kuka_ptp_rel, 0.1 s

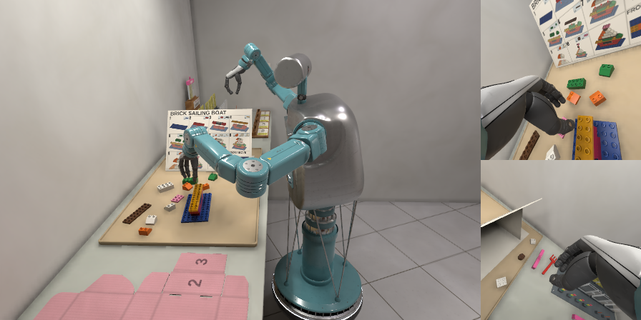R joints 131 70 -66 114 91 -110 49, 426 -349 324, -1 0 -100, 99 -14 -1, 16, tips 15 31 124, 21 63 125, 4 62 125. L joints 91 54 -69 104 85 -67 3, 556 198 96, 0 0 -100, -70 72 0, 40, tips 15 -20 124, 21 -74 125, 5 -75 125. Torso joints 216. Base. Camera 241 1240 617, 10 -91 -40, -100 -8 -5

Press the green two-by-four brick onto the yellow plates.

L: PTP_REL {A1 0.17, A2 -2.52, A3 0.18, A4 -2.80, A5 2.11, A6 -0.80, A7 -4.76}
L: GRIP(36.8)
L: SET_thumb({thumb_x -0.5, thumb_y 6.1, thumb_z 1.0})
L: SET_index({index_x 0.0, index_y -2.7, index_z 0.4})
